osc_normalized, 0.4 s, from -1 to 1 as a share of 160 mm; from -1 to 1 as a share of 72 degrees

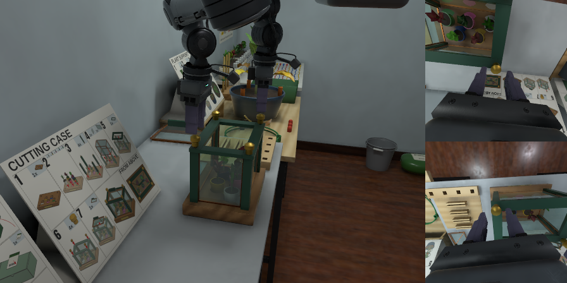R 216 -35 249, 0 1 -100, -1 100 1, 42. L 383 176 249, 3 0 -100, 19 98 0, 42. Base. Camera 244 1056 571, 10 -92 -38, -99 -12 3

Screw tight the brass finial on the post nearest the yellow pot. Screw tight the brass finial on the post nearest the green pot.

[0.000, 0.000, 0.000, 0.000, 0.000, 0.000, 0.11, 0.001, -0.002, 0.006, 0.003, 0.014, 0.019, 0.11, 0.000, 0.000, 0.000]
